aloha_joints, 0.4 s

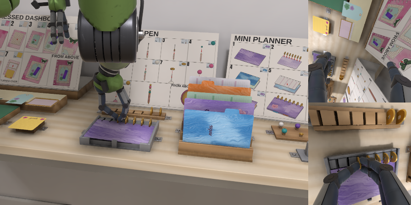R joints -20 9 75 26 -76 94, 503 -52 40, 12 -21 -97, 15 -96 23, 0, tips 0 -7 143, 12 8 146, -12 8 146. L joints -1 19 95 -10 -76 -157, 635 217 247, 0 -9 -100, 93 36 -3, 126, tips 0 75 145, 12 -74 147, -12 -74 147. Torso joints 771. Base. Camera -339 -434 434, 89 28 -35, 31 -95 3
[-0.019, 0.331, 1.651, -0.180, -1.333, -2.741, 1.00, 0.000, 0.075, 0.145, 0.012, -0.074, 0.147, -0.012, -0.074, 0.147, -0.351, 0.154, 1.306, 0.458, -1.320, 1.644, 0.00, 0.000, -0.007, 0.143, 0.012, 0.008, 0.146, -0.012, 0.008, 0.146, 0.771, 0.000, 0.000, 0.000]

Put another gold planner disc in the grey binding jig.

[-0.019, 0.331, 1.649, -0.180, -1.332, -2.741, 1.00, 0.000, 0.075, 0.145, 0.012, -0.074, 0.147, -0.012, -0.074, 0.147, -0.351, 0.159, 1.283, 0.460, -1.304, 1.635, 0.00, 0.000, 0.013, 0.132, 0.012, -0.010, 0.137, -0.012, -0.011, 0.137, 0.772, 0.000, 0.000, 0.000]
